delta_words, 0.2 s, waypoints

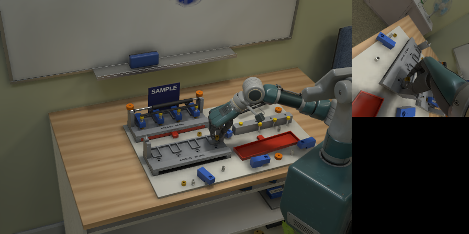R 195 1111 1378, -8 98 20, -93 0 -37, 4, tips 15 33 124, 16 59 126, 6 44 63, -10 42 56, -22 42 51. Camera 1197, 3 60 80, 100 -4 0

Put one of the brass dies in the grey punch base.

R down 20 tipaway 0 close 4t501510497i502490497m500500501r500499500l500500500
